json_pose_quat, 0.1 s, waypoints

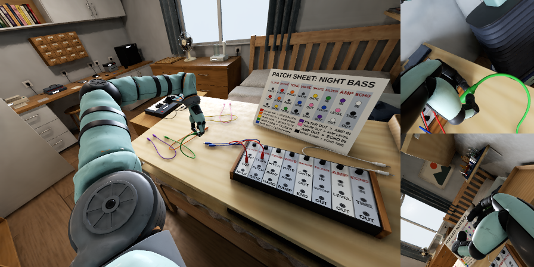R 525 -202 1201, 21 95 23, 96 -16 -22, 12, tips 15 22 90, 14 57 91, 5 36 62. L 365 476 971, -20 2 -98, 2 100 1, 0, tips 14 -29 90, 16 -47 91, 6 -38 52. Base. Head 53 32. Camera 142 73 1331, 40 68 -61, 79 -60 -15
{"right": {"position": [0.525, -0.202, 1.201], "rotation": [0.557, -0.524, -0.333, -0.551], "gripper": 0.012, "thumb": [0.015, 0.022, 0.090], "index": [0.014, 0.057, 0.091], "middle": [0.005, 0.036, 0.062]}, "left": {"position": [0.365, 0.476, 0.971], "rotation": [0.099, -0.007, -0.995, -0.008], "gripper": 0.000, "thumb": [0.014, -0.029, 0.090], "index": [0.016, -0.047, 0.091], "middle": [0.006, -0.038, 0.052]}, "base": [0.000, 0.000, 0.000], "head": [0.932, 0.555]}

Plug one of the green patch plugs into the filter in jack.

{"right": {"position": [0.525, -0.201, 1.201], "rotation": [0.558, -0.523, -0.333, -0.552], "gripper": 0.013, "thumb": [0.015, 0.021, 0.091], "index": [0.015, 0.057, 0.091], "middle": [0.005, 0.037, 0.061]}, "left": {"position": [0.362, 0.376, 0.968], "rotation": [0.177, -0.228, -0.956, -0.043], "gripper": 0.001, "thumb": [0.017, -0.046, 0.080], "index": [0.020, -0.031, 0.079]}, "base": [0.000, -0.001, 0.000], "head": [0.927, 0.556]}
